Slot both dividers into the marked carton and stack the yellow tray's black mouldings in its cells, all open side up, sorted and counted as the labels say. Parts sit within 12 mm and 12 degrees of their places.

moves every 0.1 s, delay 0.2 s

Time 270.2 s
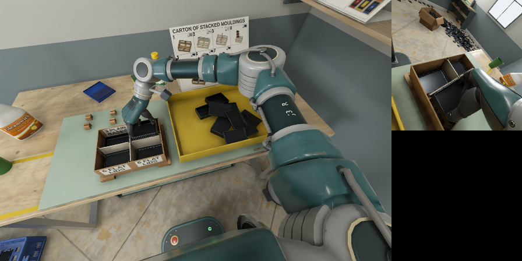C556 R450622333502600496428499430055t510498625i514592626m506544574r490540566l479539560e538558329

R499531499e495519498
R500523499e497515498
R500514499e497508499
hold
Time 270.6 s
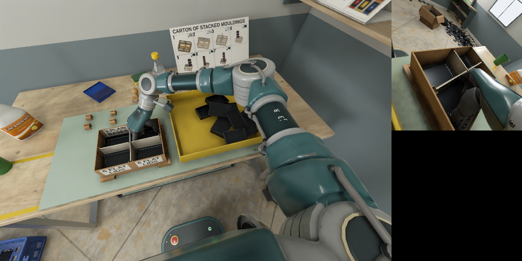C556 R450635333502600496428498430055t510498625i514592626m506544574r490540566l479539560e536564329

R499501498
Rt503496499i499509498
Rt504495499i498511498
R500501499t505496499
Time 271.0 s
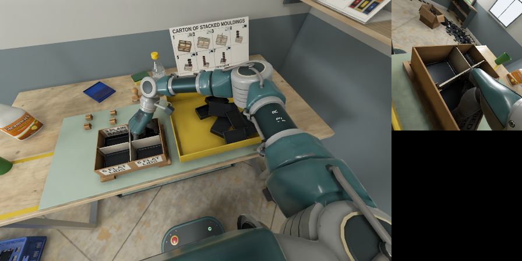C556 R450636333502600496428498430054t511499625i514592625m506544574r490540566l479539560e536564329

Rt503501500i501494500
Rt503506500i502489500
R499499498t502510500
R499498499t501515500i501489500m500500499r500500499l500500499
